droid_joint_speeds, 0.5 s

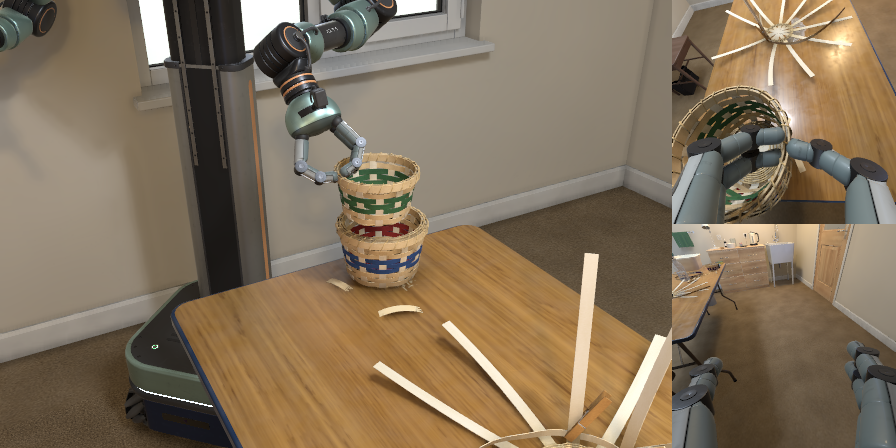R joints -17 29 108 67 -32 46, 514 -254 219, 78 46 -43, 50 -87 -1, 126, tips 0 -75 146, 12 74 147, -12 74 147. L joints -12 42 109 2 -77 144, 453 529 203, 38 54 -75, 65 -73 -20, 2, tips 0 11 129, 12 -7 130, -12 -8 130. Torso joints 821. Camera 1407 856 652, -84 -30 -46, -32 95 -3

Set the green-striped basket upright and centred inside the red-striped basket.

[0.00, 0.00, 0.00, 0.00, 0.00, 0.00, 0.00, 0.000, 0.000, 0.000, 0.000, 0.000, 0.000, 0.000, 0.000, 0.000, -0.13, 0.09, 0.06, 0.02, -0.03, 0.19, 1.00, 0.000, 0.000, 0.000, 0.000, 0.000, 0.000, 0.000, 0.000, 0.000, 0.000]
